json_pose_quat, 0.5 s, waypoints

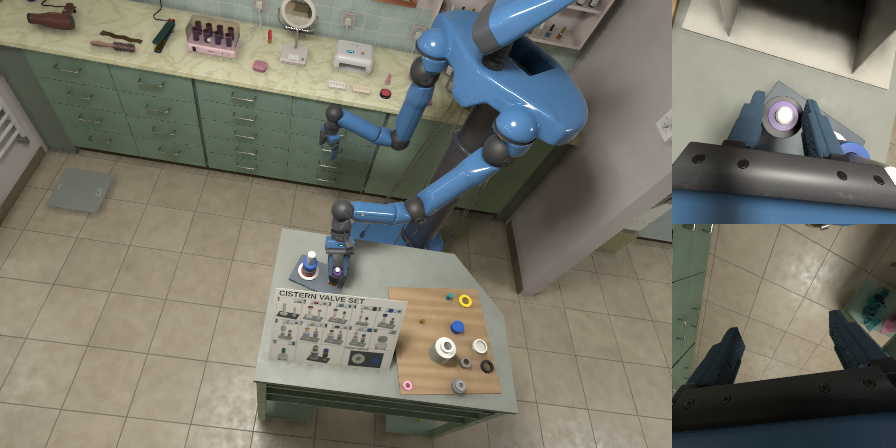R 335 -389 837, 0 0 -100, 0 100 0, 94. L 660 229 970, 27 55 -79, 89 -45 -1, 42. Base. Camera 1170 714 2287, -38 -41 -83, -86 49 15
{"right": {"position": [0.335, -0.389, 0.837], "rotation": [0.000, 0.000, 1.000, 0.000], "gripper": 0.094}, "left": {"position": [0.660, 0.229, 0.970], "rotation": [0.174, -0.806, -0.495, -0.275], "gripper": 0.042}, "base": [0.000, 0.000, 0.000]}

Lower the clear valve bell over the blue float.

{"left": {"position": [0.622, 0.264, 1.018], "rotation": [0.173, -0.800, -0.505, -0.273], "gripper": 0.081}}
